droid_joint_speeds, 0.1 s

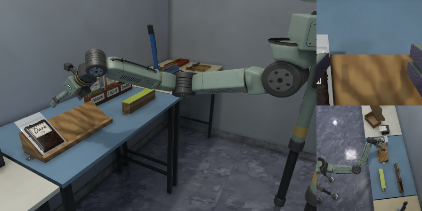R joints 22 72 -63 81 25 -86 -125, 980 94 148, 72 -16 -67, -21 -98 0, 105. Torso joints 576. Base. Camera 377 769 484, 29 -87 -40, -95 -32 0

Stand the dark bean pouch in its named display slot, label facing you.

[-0.60, 0.25, 0.18, -0.72, 0.34, -0.21, -0.04, 0.12, 0.000, 0.000, 0.000, 0.00]
